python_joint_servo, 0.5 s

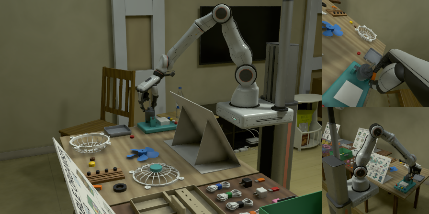R joints 32 17 119 53 30 -98, 575 -202 119, 0 2 -100, 99 11 0, 17, tips 21 39 177, 22 91 178, 10 64 89, -15 61 80, -31 59 72. Torso joints 583. Base. Camera 1085 1624 631, -30 -92 -26, -95 31 -1
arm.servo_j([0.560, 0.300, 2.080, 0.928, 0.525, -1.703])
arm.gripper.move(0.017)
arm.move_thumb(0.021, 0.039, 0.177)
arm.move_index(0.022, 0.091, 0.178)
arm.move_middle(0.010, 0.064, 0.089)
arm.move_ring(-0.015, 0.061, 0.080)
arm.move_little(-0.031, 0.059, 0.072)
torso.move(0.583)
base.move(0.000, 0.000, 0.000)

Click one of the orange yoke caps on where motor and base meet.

arm.servo_j([0.550, 0.295, 2.098, 0.983, 0.485, -1.732])
arm.gripper.move(0.002)
arm.move_thumb(0.022, 0.053, 0.174)
arm.move_index(0.023, 0.079, 0.175)
arm.move_ring(-0.015, 0.061, 0.079)
